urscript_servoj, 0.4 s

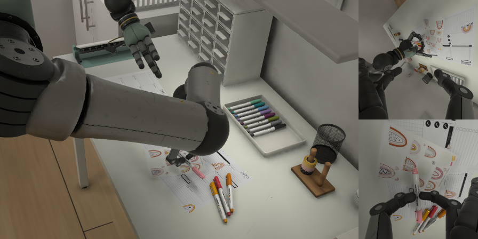R joints 62 8 -90 70 -72 -27 135, 509 11 42, 7 2 -100, 97 22 7, 4, tips 0 -13 128, 23 103 129, 0 9 130, -23 101 131. L joints 21 62 -28 108 -58 15 7, 490 199 238, 19 -78 -60, 42 62 -66, 69, tips 0 44 145, 23 -103 129, 0 -43 147, -23 -103 129. Torso joints 811. Camera 57 -746 941, 37 67 -65, 90 -44 6
servoj([1.0830, 0.1317, -1.5795, 1.2220, -1.2632, -0.4736, 2.3633]) # right
rq_move(248) # right
set_thumb([0.000, -0.013, 0.128]) # right
set_index([0.023, 0.103, 0.129]) # right
set_middle([0.000, 0.009, 0.130]) # right
set_ring([-0.023, 0.101, 0.131]) # right
servoj([0.3594, 1.0902, -0.4896, 1.8887, -1.0134, 0.2532, 0.1165]) # left
rq_move(115) # left
set_thumb([0.000, 0.044, 0.145]) # left
set_index([0.023, -0.103, 0.129]) # left
set_middle([0.000, -0.043, 0.147]) # left
set_ring([-0.023, -0.103, 0.129]) # left
set_torso([0.811])

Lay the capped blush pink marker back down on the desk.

servoj([1.0349, 0.1046, -1.6100, 1.1368, -1.1786, -0.4939, 2.3184]) # right
rq_move(255) # right
set_thumb([0.000, -0.001, 0.121]) # right
set_middle([0.000, -0.011, 0.117]) # right
set_ring([-0.023, 0.103, 0.128]) # right
servoj([0.3582, 1.0894, -0.4905, 1.8872, -1.0122, 0.2531, 0.1142]) # left
rq_move(114) # left
set_thumb([0.000, 0.045, 0.145]) # left
set_torso([0.812])
